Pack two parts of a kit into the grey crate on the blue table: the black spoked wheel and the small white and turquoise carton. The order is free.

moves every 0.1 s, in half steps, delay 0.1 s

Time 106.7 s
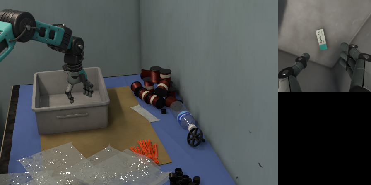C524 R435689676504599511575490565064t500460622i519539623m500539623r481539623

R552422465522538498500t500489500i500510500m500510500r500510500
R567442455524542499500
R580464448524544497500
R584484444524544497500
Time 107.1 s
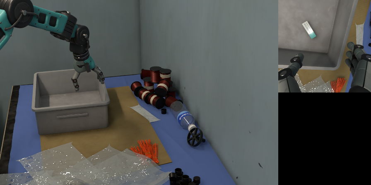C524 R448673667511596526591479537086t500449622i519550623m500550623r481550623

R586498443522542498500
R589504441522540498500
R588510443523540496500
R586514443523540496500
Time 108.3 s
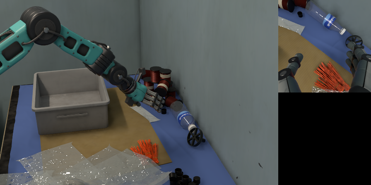C524 R506682630553574542576482437088t500448622i519551623m500551623r481551623

R580536450523540496500
R575534454523538496500
R567532457521534496500
R556528462516528498500
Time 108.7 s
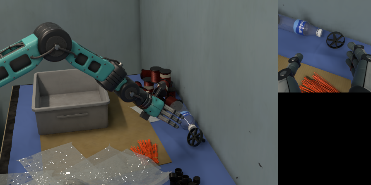C524 R524690619566566537553494416088t500448622i519551623m500551623r481551623

R543522472512522499500
R526512485506514499500
hold
hold
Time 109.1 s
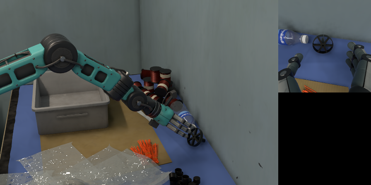C524 R532694614571563532541500409088t500448622i519551623m500551623r481551623

hold
hold
R509518507500498500500
R521538514500496500500
R530550519500494500500
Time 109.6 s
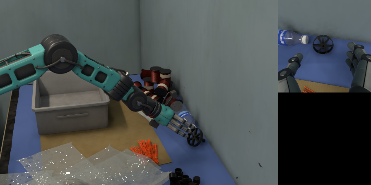C524 R533695615571562532541500409088t500448622i519551623m500551623r481551623

R536550522
R536546520500498500500
R532536517
R527526513
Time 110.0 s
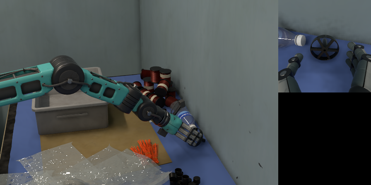C524 R540706619570563534544500410088t500448622i519551623m500551623r481551623

R521520512
R511510507
hold
hold
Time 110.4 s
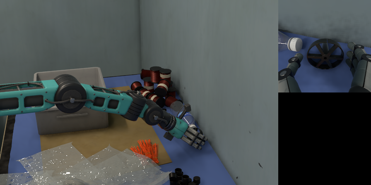C524 R544711622570563534544500410088t500448622i519551623m500551623r481551623

hold
Rt500504500i500497500m500497500r500497500
Rt500508500i500494500m500494500r500494500
Rt500511500i500491500m500491500r500491500
Rt500510500i500489500m500489500r500489500
Ri500489500m500489500r500489500
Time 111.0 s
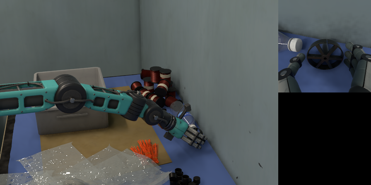C524 R544710621570563534544500410076t500454622i519545623m500545623r481545623

Rt500505500i500496500m500496500r500496500
Rt500493500i500496500m500501500r500496500
Rt500499500i500499500m500498500r500499500
Rt500506500i500496500m500494500r500496500
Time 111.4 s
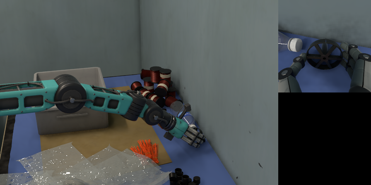C524 R544710621570563534544500410068t500457622i519537623m500540623r481537623

Rt500516499i500491499m500489499r500491499
Rt500515499m500489499
Rt500515499i500491499m500488499r500492499
R500490500m500488499
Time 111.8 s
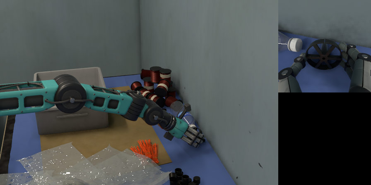C524 R544710621570563534544500410064t500459622i519534623m500538623r481533623

R498468500
R494444503
R487426509500498500500
R481422512
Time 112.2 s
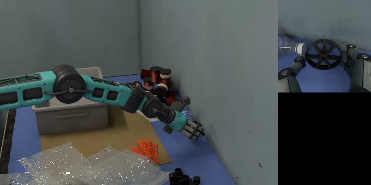C524 R543702622570562535544500410064t500459622i519533623m500538623r481533623

R476426516500500500500
R481448512
R491476505
R498496502
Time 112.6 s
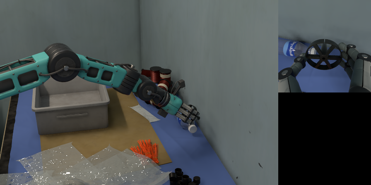C524 R539688625570562535545500411064t500459622i519533623m500538623r481533623

hold
hold
R480490516500496500500
R458478534500490500500
R443470546500486500500
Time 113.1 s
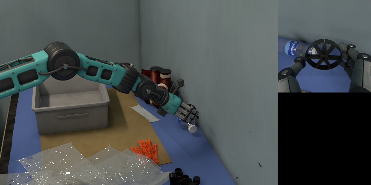C524 R537687626570562536546500411064t500459622i519533623m500538623r481533623

R432466551500486500500
R426462559500484500500
R426462559500482502500
R424464558500482502500
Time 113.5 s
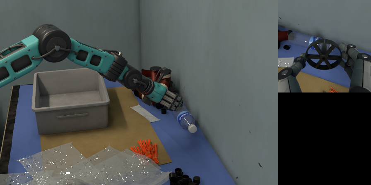C524 R523680638565562543555500417064t500459622i519533623m500538623r481533623

R423466560500482500500
R423470562500482500500
R421476562500482500500
R419480562500482500500
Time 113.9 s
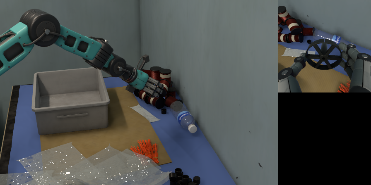C524 R506672651559562552566500425064t500459622i519533623m500538623r481533623

R419484564500482502500
R419490564500482502500
R421494564500482500500
R419500564500482500500
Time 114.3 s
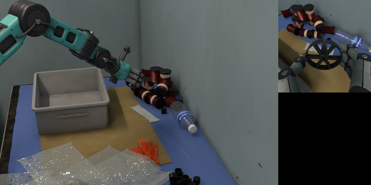C524 R487668665551562559576500435064t500459622i519533623m500538623r481533623

R419502566500482500500
R419506564500482500500
R419510564500484500500
R421510564500484500500
